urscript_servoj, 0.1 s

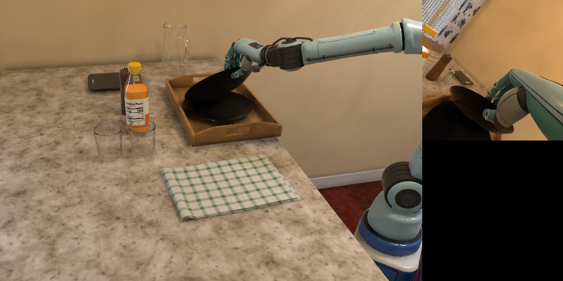R joints -16 -20 25 101 -85 35 93, 869 42 191, 54 -24 -80, 77 -25 59, 10, tips 19 34 148, 30 63 148, 5 62 146, -15 62 144, -32 64 130. Camera 273 1239 693, 42 -75 -51, -86 -50 4
servoj([-0.2754, -0.3417, 0.4370, 1.7705, -1.4887, 0.6135, 1.6222])
rq_move(232)
set_thumb([0.019, 0.034, 0.148])
set_index([0.030, 0.063, 0.148])
set_middle([0.005, 0.062, 0.146])
set_ring([-0.015, 0.062, 0.144])
set_little([-0.032, 0.064, 0.130])

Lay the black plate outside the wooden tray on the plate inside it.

servoj([-0.3188, -0.3811, 0.4627, 1.8055, -1.4975, 0.6697, 1.6880])
rq_move(211)
set_thumb([0.017, 0.034, 0.148])
set_index([0.028, 0.073, 0.149])
set_middle([0.005, 0.071, 0.149])
set_ring([-0.015, 0.072, 0.144])
set_little([-0.032, 0.071, 0.129])
